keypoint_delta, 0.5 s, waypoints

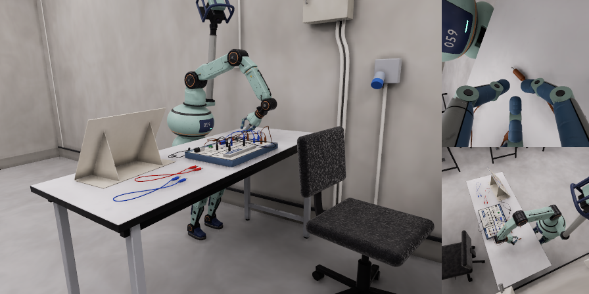R 135 364 1993, -56 67 50, 49 75 -45, 19, tips 0 -18 147, 15 9 147, -15 9 147. Base. Camera 1174, -1 23 97, 100 3 0

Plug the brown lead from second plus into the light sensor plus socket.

R480542518501503497497496501t500500500i500500500m500500500 B500500500
